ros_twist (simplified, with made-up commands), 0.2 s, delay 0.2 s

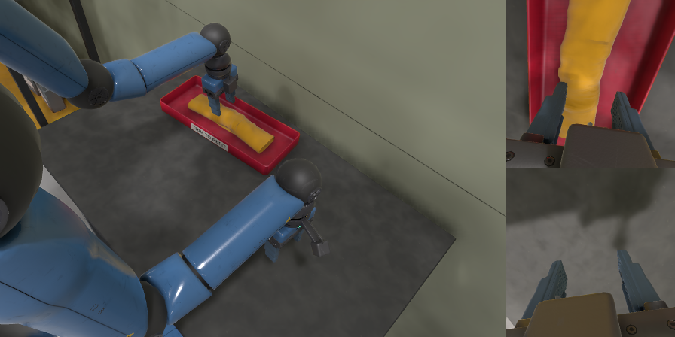R 436 -192 113, 0 0 -100, 100 10 0, 60. L 592 261 92, 10 3 -99, -96 -25 -11, 53. Base. Camera 140 -423 821, 41 47 -78, 79 -61 4

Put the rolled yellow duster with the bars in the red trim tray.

right_twist: {linear: {x: 0.000, y: 0.000, z: 0.000}, angular: {x: 0.00, y: 0.00, z: 0.00}}
right_gripper: {position: 0.060}
left_twist: {linear: {x: -0.165, y: 0.042, z: 0.067}, angular: {x: -0.05, y: 0.15, z: 0.00}}
left_gripper: {position: 0.094}
cmd_vel: {linear: {x: 0.000, y: 0.000}, angular: {z: 0.00}}
